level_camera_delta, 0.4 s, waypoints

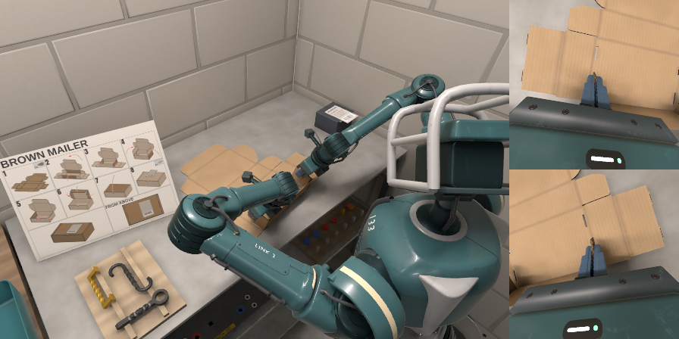R 153 764 834, -38 85 37, 71 1 70, 2. L -6 764 664, -37 86 36, 68 -1 73, 2. Base. Camera 825, 0 67 74, 100 0 0

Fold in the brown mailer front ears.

R488503479506458486498 L508503516488555506498 B500500500
